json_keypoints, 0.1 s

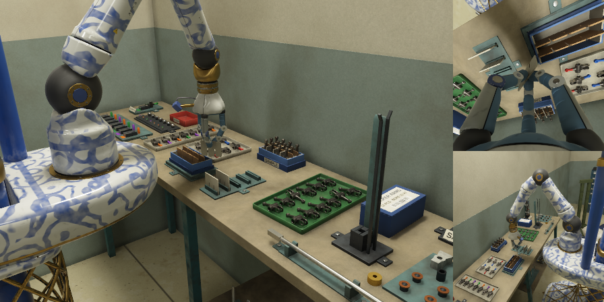R 444 86 111, -1 0 -100, 79 61 -1, 0, tips 0 -9 146, 5 4 146, -6 4 146. Base. Camera -178 -898 539, 53 77 -37, 81 -58 -4
{"arm": {"points": [444.3, 86.7, 231.4, 435.7, 80.2, 111.5, 451.5, 92.5, 111.4], "thumb": [0.0, -9.0, 146.2], "index": [5.0, 3.7, 145.7], "middle": [-5.5, 3.7, 145.6]}, "base": [0.0, 0.0, 0.000]}

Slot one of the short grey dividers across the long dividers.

{"arm": {"points": [438.9, 127.0, 232.4, 426.6, 110.1, 112.5, 450.3, 142.7, 112.3], "thumb": [0.0, 11.4, 133.3], "index": [-18.5, -11.6, 125.2], "middle": [18.1, -10.6, 125.9]}, "base": [0.1, 0.2, 0.000]}
